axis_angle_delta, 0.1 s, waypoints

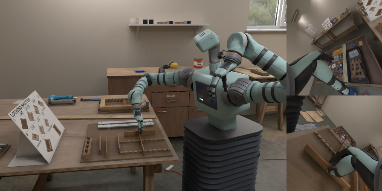R 457 -151 848, -1 0 -100, 23 97 0, 13, tips 13 27 105, 20 52 106, 6 52 106. L 342 374 1200, 0 0 -100, -94 -34 1, 81, tips 13 10 103, 18 -89 104, 3 -90 105. Base. Camera 939 1082 1441, -36 -89 -28, -93 38 0

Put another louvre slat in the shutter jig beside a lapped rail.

right position: 0.0 -0.1 -0.7; rotation: -0.05 -0.89 -0.45 0.1; thumb: 0.0 0.0 0.0; index: 0.0 0.0 0.0
left position: 0.0 0.0 0.0
base: 0.0 0.0 0.0
